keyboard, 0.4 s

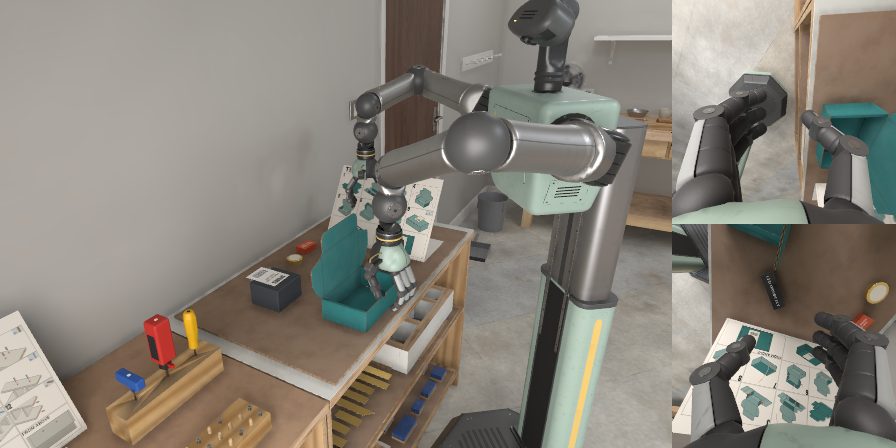R 83 572 1489, 1 100 0, -99 1 16, 67, tips 0 -43 145, 23 42 147, 0 42 146, -23 42 146. L 105 620 973, 1 100 -1, -77 1 64, 40, tips 0 30 145, 23 -28 147, 0 -28 147, -23 -28 147. Base. Camera 1654, -1 40 92, 100 3 0

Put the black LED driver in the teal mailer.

R> x1 B 3 -36 6.0
